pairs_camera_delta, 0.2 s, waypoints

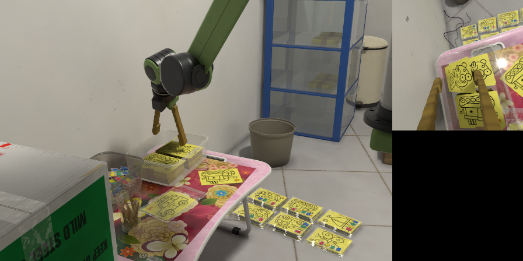R -80 15 1314, 2 72 70, 85 35 -39, 82. Camera 854, -3 -93 -38

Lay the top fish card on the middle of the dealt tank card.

position x=-2 y=-8 z=-2 rotation rx=-0.6 ry=-2.4 rz=+4.6 grip=-14
